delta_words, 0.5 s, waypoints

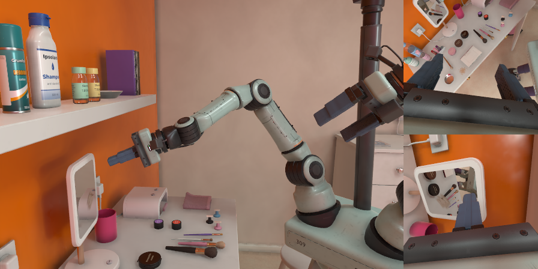R -246 223 782, -92 35 -19, -34 -94 -7, 0. L 276 94 593, -62 64 46, 77 41 48, 94. Camera 1326, 0 19 98, 100 0 0

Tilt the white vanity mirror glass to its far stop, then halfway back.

R left 43 up 1 away 2 tipaway 0 L right 0
